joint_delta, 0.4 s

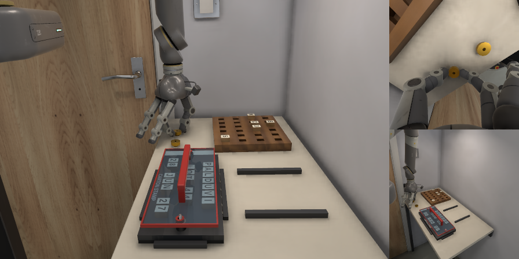R joints -21 56 18 115 -61 21 -134, 417 278 24, 0 0 -100, -81 -58 0, 24, tips 0 -25 176, 30 119 162, 0 22 178, -30 120 161. Torso joints 949. Camera 347 -590 354, 13 92 -36, 99 -16 -4

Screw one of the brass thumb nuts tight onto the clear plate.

R521473518519507516480485t500505498i500487508m500492497r500487508
